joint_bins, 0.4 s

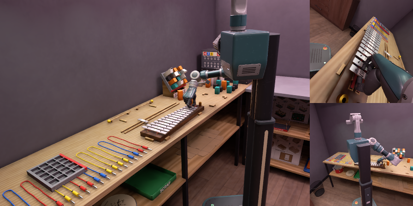R joints -48 34 39 107 88 -72 -78, 206 -397 44, -3 3 -100, 64 76 0, 13, tips 18 27 107, 18 64 107, 7 45 63, -10 42 56, -22 42 51. Torso joints 800. Base. Camera 483 1198 670, -1 -94 -34, -100 4 -6

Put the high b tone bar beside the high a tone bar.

126 131 133 137 130 125 138 41 128 128 128 128 131 128 128 128 131 128 128 129 128 127 129 128 128 128 128
